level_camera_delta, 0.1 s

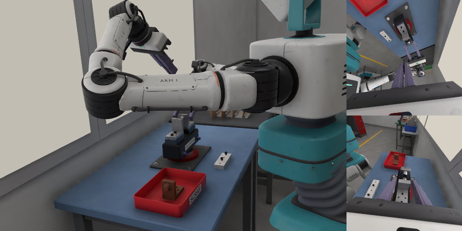R 20 336 1169, -33 57 -75, -91 0 40, 54. L -13 142 1041, 45 67 59, -75 -8 66, 4. Base. Camera 1355, -2 27 96, 100 6 0

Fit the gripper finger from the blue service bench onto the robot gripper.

R510477509500500500500 L500500500500500500496 B500500500
